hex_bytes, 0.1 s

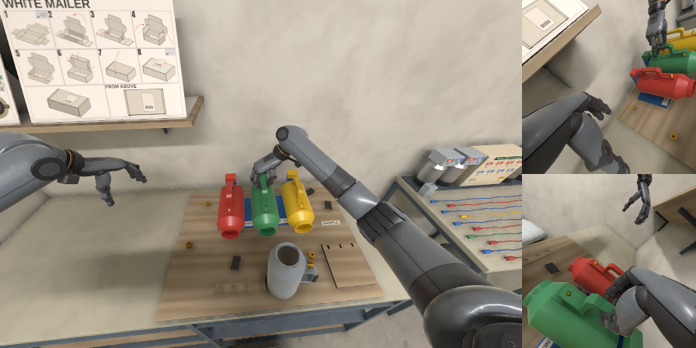R 11 496 501, -2 100 -1, -99 -2 -10, 17, tips 17 30 123, 25 63 125, 6 63 124, -14 42 57. L -405 386 371, 0 100 0, -35 0 -94, 87, tips 17 5 123, 28 -98 125, 6 -99 125, -17 -99 121. Base. Head -5 41. Camera 723, 0 66 75, 100 0 0

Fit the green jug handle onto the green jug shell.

8007F982F800800800FAC800800800800800800800800800800800800800800800800800800172800800800800800800800800800800800800800800800800800
